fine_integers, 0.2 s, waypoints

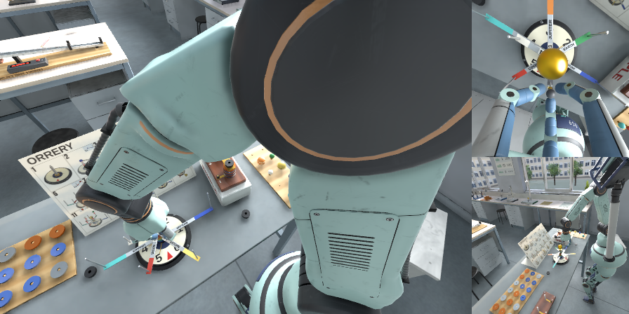R 289 236 1013, 3 -2 -100, -1 -100 2, 19, tips 0 -18 147, 16 8 147, -15 9 147. Base. Camera 35 168 1540, 52 -35 -78, -55 -84 0
28861,23598,101316,31198,-190,542,1934,0,-1751,14658,1596,848,14684,-1488,907,14690,0,0,0

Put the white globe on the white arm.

28852,23588,101315,31198,-190,540,2695,0,-2165,14653,1821,991,14692,-1894,1076,14687,-5,2,0
